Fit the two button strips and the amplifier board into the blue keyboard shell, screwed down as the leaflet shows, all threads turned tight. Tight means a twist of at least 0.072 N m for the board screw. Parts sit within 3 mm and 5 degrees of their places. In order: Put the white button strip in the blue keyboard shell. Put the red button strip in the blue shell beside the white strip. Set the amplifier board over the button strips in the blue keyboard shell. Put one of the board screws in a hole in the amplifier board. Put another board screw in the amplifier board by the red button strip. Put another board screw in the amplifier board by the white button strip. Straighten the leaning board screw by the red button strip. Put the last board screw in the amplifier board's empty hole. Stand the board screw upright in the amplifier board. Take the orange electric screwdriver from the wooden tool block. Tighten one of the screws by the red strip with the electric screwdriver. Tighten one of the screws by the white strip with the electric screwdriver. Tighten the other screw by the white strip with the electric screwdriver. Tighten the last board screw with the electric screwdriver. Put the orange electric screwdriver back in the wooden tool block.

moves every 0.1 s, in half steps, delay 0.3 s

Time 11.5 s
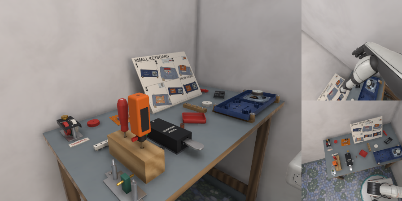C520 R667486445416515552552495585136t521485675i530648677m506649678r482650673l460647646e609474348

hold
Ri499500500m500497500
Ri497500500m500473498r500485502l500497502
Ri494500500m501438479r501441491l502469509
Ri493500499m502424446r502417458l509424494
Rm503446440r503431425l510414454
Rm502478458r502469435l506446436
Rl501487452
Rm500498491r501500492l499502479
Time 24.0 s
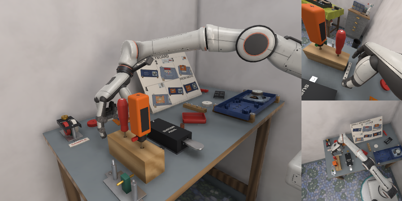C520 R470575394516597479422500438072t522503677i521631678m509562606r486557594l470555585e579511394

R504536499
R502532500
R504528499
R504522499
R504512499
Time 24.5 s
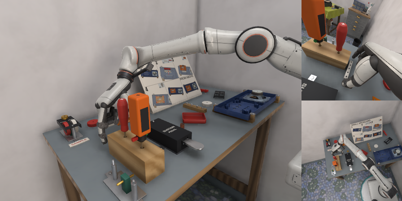C520 R471582394516596479422500438072t522503677i521631678m509562606r486557594l470555585e579512394

R502502500
hold
hold
hold
Rt500503499i500495500
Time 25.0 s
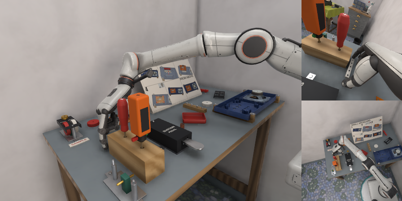C520 R471586394516597479422500438072t522503677i521631678m509562606r486557594l470555585e578512394

hold
Rt500504500i500495500
Rt500506500i500494500
Rt500506500
Ri500495500
Rt499500500i500499500
Rt499505500i500494500m500500499r500500499l500500499
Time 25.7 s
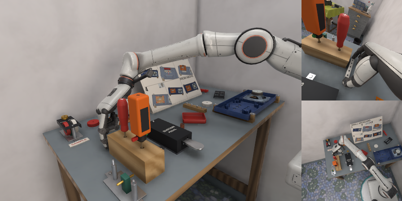C520 R471586394516597479422500438062t522509677i521623678m509562606r486557594l470555585e579512394

Rt500512500i500489500m500499495r500500496l500500496
Rt501517500i501484500l501500496
Rm500500495r500500496l501501496
Rt501517499i501483499m500500495r500500496l501501496
Rr500500496
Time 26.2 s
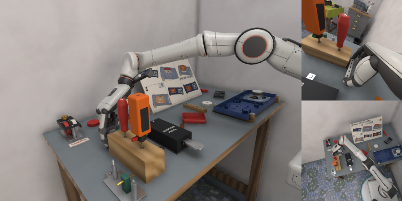C520 R471586394516597479422500438058t521511676i521620678m509561602r486557592l470556582e579512394

Rm500500496r500501496l500501497
Rm500500496r500501496l500501497
hold
Rm500500496r499501496l500501497
R502484500
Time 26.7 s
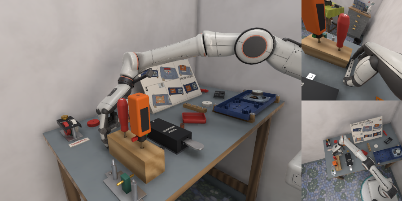C520 R471585394516597479422500438057t521512677i521619678m509561596r486558585l470557577e579512394

R502462500m500501497r499501497l500501498
R508434501
R517412506m500502498r500502498l500501499
R534404513
R556414524
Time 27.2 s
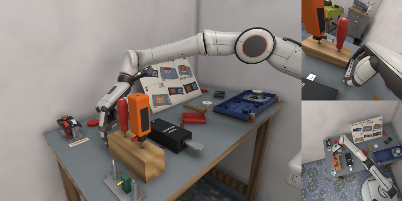C520 R471580394516597479422500438058t521512677i521619678m509562590r486559581l469559573e579510394

R578436533500498498500
R592462537
R601480542
R603490543
R603494543500498498500
